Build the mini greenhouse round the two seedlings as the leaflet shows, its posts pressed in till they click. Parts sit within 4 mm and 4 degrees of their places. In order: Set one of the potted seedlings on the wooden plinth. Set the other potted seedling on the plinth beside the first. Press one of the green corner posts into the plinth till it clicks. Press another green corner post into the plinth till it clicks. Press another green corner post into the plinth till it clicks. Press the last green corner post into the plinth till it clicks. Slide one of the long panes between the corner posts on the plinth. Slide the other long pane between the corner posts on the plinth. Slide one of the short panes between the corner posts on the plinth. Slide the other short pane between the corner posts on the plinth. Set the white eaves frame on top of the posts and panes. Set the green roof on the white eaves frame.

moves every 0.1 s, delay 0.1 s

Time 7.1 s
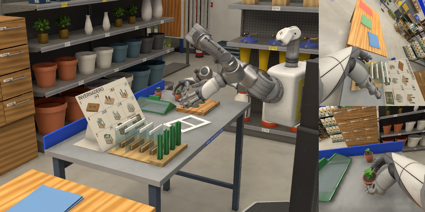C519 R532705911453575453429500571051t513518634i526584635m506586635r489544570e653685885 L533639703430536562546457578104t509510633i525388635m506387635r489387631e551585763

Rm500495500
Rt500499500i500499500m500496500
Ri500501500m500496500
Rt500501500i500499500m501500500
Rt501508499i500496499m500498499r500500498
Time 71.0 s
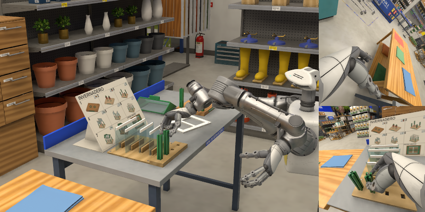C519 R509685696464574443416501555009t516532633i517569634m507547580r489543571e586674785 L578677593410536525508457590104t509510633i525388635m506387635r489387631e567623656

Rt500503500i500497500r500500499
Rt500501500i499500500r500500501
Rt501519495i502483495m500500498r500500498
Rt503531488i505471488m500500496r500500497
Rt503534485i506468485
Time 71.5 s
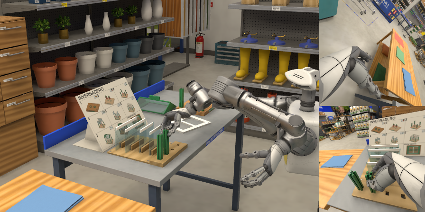C519 R509686696464574443416501555005t516536633i517567634m507547579r489544570e586674785 L578677593410536525508457590104t509510633i525388635m506387635r489387631e567623655

Rt504534484i507467484m500500497r500500497
Rt504534484m500500497r500500497
Rt503534484m500500497r500500497
Rt504534484m500500497r500501497
Rt504534484m500500497r500501497
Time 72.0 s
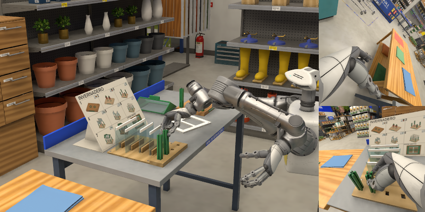C519 R509686696464574443417501555004t516537633i517566634m507548573r489544565e586674785 L578677593410536525508457590104t509510633i525388635m506387635r489387631e567623655

Rt504534484m500500497r500501497
R501497501t503534484m500500497
R501493501t503534484m500500497r500501498
R501486501500501500500t503534484m500501498
R502479502t503534484r500501499e500491496
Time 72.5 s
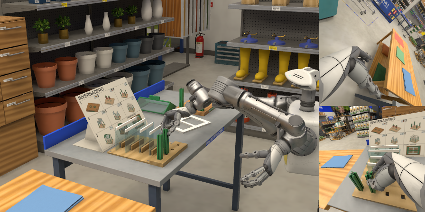C519 R509684696464574443417501555004t516537633i517566634m507548569r489545561e586673785 L578677593410536525508457590104t509510633i525388635m506387635r489387631e567623655

R503469506500503500500t503533484e501486497
R505461512500505500500t503533484
R507458521500507500500t503533484
R509459529500509500500t503533484i507466483
R511463536500510501500t503533484
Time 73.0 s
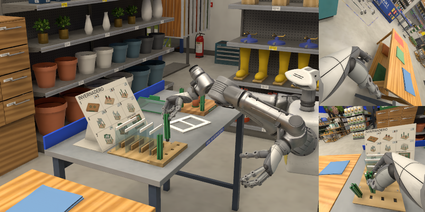C519 R511666703459574446422502562004t516537633i517566634m507549568r489546560e587663785 L578677593410536525508457590104t509510633i525388635m506387635r489387631e567622655

R513467542501510500500t503533484e509482519
R513472546501510500500t503533484
R513476548500510500500t503533484
R514479549500510500500t503533484
R515481551501511500500t503533484
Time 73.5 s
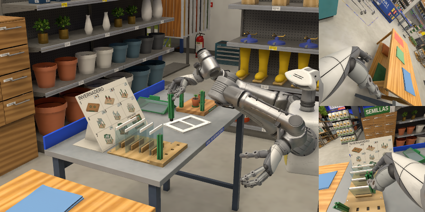C519 R517650727449573455435501576004t516537633i517566634m507549568r489546560e593653797 L578677593410536525508457590104t509510633i525388635m506387635r489387631e567623656

R515484552501511500500t503533484
R514485552500510500500t503533484e520487530
R514487552500510499500t503533484e523486530
R515489553501511499500t503533484e527482530
R515490553501511500500t502533484e526486528
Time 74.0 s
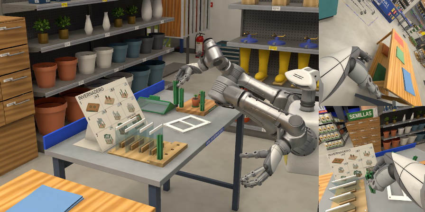C519 R524642755441574466451501587004t516537633i517566634m507549568r489546560e604645814 L578677593410536525508457590104t509510633i525388635m506387635r489387631e567623655

R515490553500510500500t502533484e525492527
R514492553500510499500t502533485e528490526
R515493553500510499500t502533485e528490524
R515493552501511500500t502533484
R515495553501511500500t502533484
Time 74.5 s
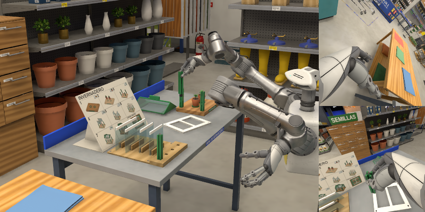C519 R532638787435574480471500596004t516537633i517566634m507549568r489546560e623639831 L578677593410536525508457590104t509510633i525388635m506387635r489387631e567623655

R514496553500510500500t502533484
R514497553500510500500t502533484
R514498552501511500500t502533484
R514499552501511500500t502533485
R515500552500511500500t502533485
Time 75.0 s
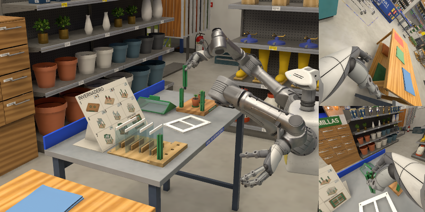C519 R538637814433574492488500599004t516537633i517566634m507549568r489546560e633639840 L578677594410536525508457590104t509510633i525388635m506387635r489387631e567623655

R515501553500511500500t502533485
R514503553501510500500t502533485
R514504552501510500500t502533485
R514505551500511500500t502533484
R514507551500511500500t502533484
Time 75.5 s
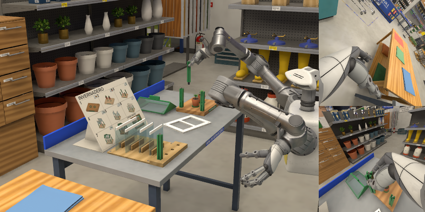C519 R546639843433574505507500600004t516537633i517566634m507549568r489546560e646642847 L578677594410536525508457590104t509510633i525388635m506387635r489387631e567623655

R513509551501511500500t502533485
R513510551501510500500t502533485
R514513550500510500500t502533485
R514515549501511501500t502533485
R513519547501511501500t501533485
